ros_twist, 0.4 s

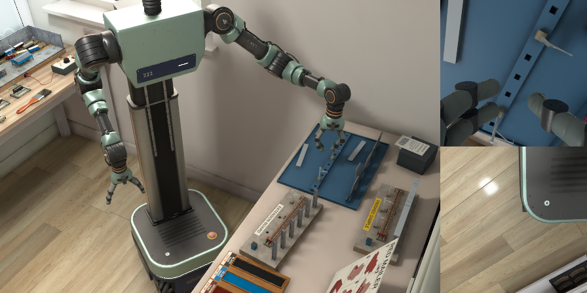R 99 -240 670, 0 0 -100, -1 100 0, 126, tips 0 -75 146, 12 74 147, -12 74 147. L 471 492 898, 3 -9 -100, 57 82 -5, 24, tips 0 21 145, 12 -20 147, -12 -20 147. Base. Camera 1613 -503 2139, -70 33 -64, 45 89 -4

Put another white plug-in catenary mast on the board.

right_twist: {linear: {x: 0.000, y: 0.001, z: 0.000}, angular: {x: 0.00, y: 0.00, z: 0.00}}
right_gripper: {position: 0.126}
right_thumb: {thumb_x: 0.000, thumb_y: 0.000, thumb_z: 0.000}
right_index: {index_x: 0.000, index_y: 0.000, index_z: 0.000}
right_middle: {middle_x: 0.000, middle_y: 0.000, middle_z: 0.000}
left_twist: {linear: {x: -0.049, y: 0.125, z: -0.009}, angular: {x: -0.11, y: 0.02, z: 0.00}}
left_gripper: {position: 0.024}
left_thumb: {thumb_x: 0.000, thumb_y: 0.000, thumb_z: 0.000}
left_index: {index_x: 0.000, index_y: 0.000, index_z: 0.000}
left_middle: {middle_x: 0.000, middle_y: 0.000, middle_z: 0.000}
cmd_vel: {linear: {x: 0.000, y: 0.000}, angular: {z: 0.000}}
